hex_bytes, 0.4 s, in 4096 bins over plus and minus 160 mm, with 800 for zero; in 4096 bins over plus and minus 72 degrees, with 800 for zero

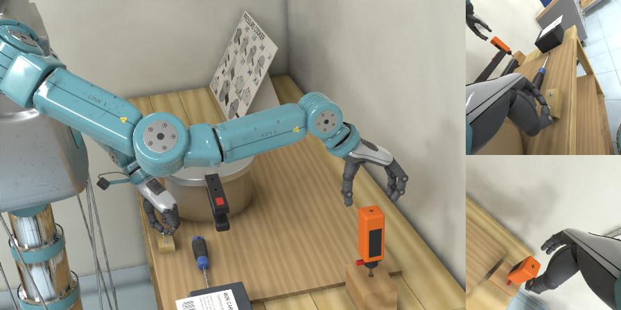R 211 734 1193, 0 100 0, 98 0 21, 72, tips 15 3 124, 21 90 126, 4 90 125. L -231 957 1442, 4 100 -3, -79 5 61, 0, tips 18 -35 106, 19 -54 108, 7 -44 68. Base. Camera 994, -3 46 88, 100 7 0

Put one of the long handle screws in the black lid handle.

8008008008008008003F98008008008008008008008008008027FC79E800800800FFF800800800800800800800800800800800800
